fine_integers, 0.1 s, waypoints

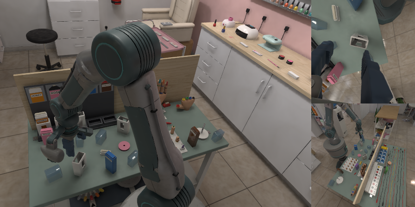R 456 53 147, 6 3 -100, -46 89 0, 73. Base. Camera -98 290 878, 46 -62 -63, -74 -67 12
45570,5302,14731,-7211,29916,291,7300,0,0,0

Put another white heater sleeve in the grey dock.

43451,5410,14231,-7857,29798,308,7300,34,39,3
